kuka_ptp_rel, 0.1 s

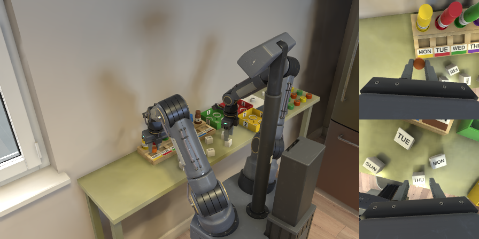R joints 31 7 18 124 -29 48 -7, 330 -310 60, 1 0 -100, 23 -97 0, 51. L joints -32 33 -11 97 -19 45 14, 502 51 102, 24 -8 -97, -33 -94 0, 27. Torso joints 491. Camera -459 908 1053, 58 -62 -53, -74 -67 -2

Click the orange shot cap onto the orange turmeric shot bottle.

R: PTP_REL {A1 -0.02, A2 0.03, A3 -0.03, A4 0.13, A5 -0.08, A6 -0.14, A7 0.11}
L: PTP_REL {A1 -1.48, A2 2.20, A3 0.56, A4 -3.44, A5 0.32, A6 1.82, A7 1.17}
L: GRIP(0.0)
